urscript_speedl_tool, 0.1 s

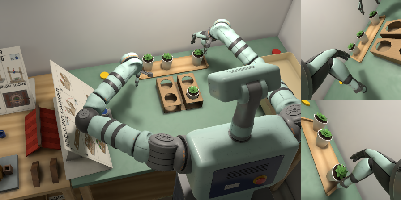R 252 1237 1218, 0 100 -1, -62 0 79, 78, tips 13 -6 104, 18 84 106, 3 84 105. L -38 1215 1017, 0 100 -2, -12 -2 -99, 81, tips 13 13 101, 18 -92 103, 4 -92 104. Base. Camera 1363, 1 81 59, 100 -1 0

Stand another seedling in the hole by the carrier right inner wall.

speedl(in_tool([-0.003, -0.001, -0.001, 0.00, 0.00, 0.00]), a=5) # right
rq_move(10) # right
set_thumb([0.000, 0.000, 0.000]) # right
set_index([0.000, 0.000, 0.000]) # right
set_middle([0.000, 0.000, 0.000]) # right
speedl(in_tool([0.000, 0.000, 0.000, 0.00, 0.00, 0.00]), a=5) # left
rq_move(0) # left
set_thumb([0.000, 0.000, 0.000]) # left
set_index([0.000, 0.000, 0.000]) # left
set_middle([0.000, 0.000, 0.000]) # left
set_base([0.000, 0.000, 0.00])
